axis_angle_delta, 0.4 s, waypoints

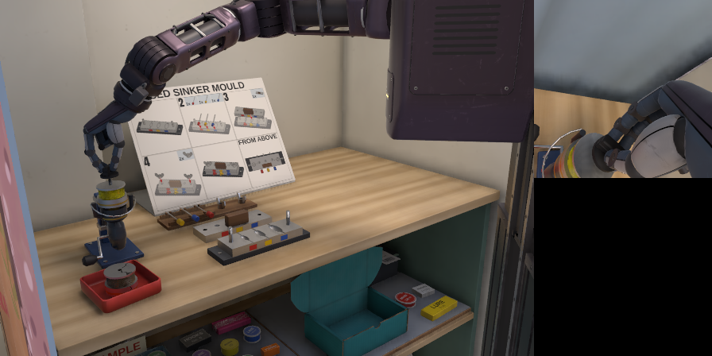R 597 -70 183, 0 -1 -100, 99 17 0, 5, tips 12 31 104, 19 49 105, 5 48 105, -9 36 47, -18 35 43. Base. Camera 127 683 422, 22 -93 -31, -97 -23 -3

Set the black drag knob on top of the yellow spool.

position: 0.1 0.1 -0.3; gripper: 0.0; thumb: 0.1 1.7 -0.7; index: -0.1 -0.9 -0.3; middle: -0.1 -0.9 -0.5; ring: 0.0 0.0 0.0; little: 0.0 0.0 0.0
base: 0.0 0.0 0.0
